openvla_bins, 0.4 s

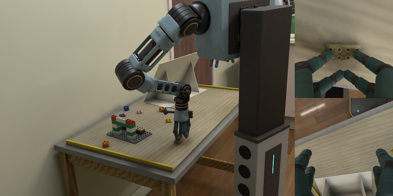R 400 -191 1769, 7 94 32, -80 25 -55, 112, tips 19 -66 131, 19 66 131, -19 66 131, -19 -66 131. L 162 172 1520, 7 94 32, 36 -32 88, 35, tips 19 25 131, 19 -26 131, -19 -6 125, -19 6 125. Base. Camera 1465, -7 -94 -32

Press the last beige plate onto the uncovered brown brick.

128 128 128 128 128 128 255 128 128 128 128 128 128 128 128 128 128 128 128 96 100 139 125 83 113 45 128 137 131 128 115 133 128 117 133 128 139 133 128 128 128
